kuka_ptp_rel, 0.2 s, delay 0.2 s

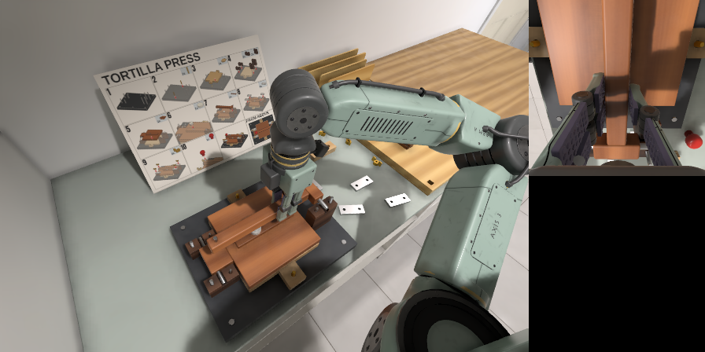R joints 53 109 -59 126 125 -101 -26, 527 95 996, 0 0 -100, 95 32 0, 23. Torso joints 597. Base. Camera 261 218 1444, 60 -19 -78, -26 -96 3

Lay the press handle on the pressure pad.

PTP_REL {A1 0.03, A2 -0.38, A3 -0.52, A4 0.52, A5 -0.55, A6 0.36, A7 0.12}
GRIP(1.0)
